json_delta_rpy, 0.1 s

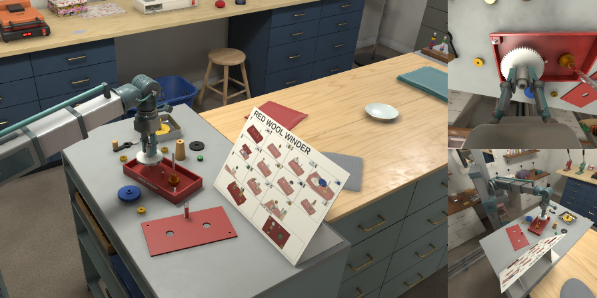R 403 -585 102, 0 0 -100, -77 -64 0, 21. Base. Camera -911 -515 986, 80 -20 -56, -22 -98 4

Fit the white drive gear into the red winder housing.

{"arm": {"position": {"x": 0.0, "y": 0.1, "z": -10.5}, "grip": 0.10}}
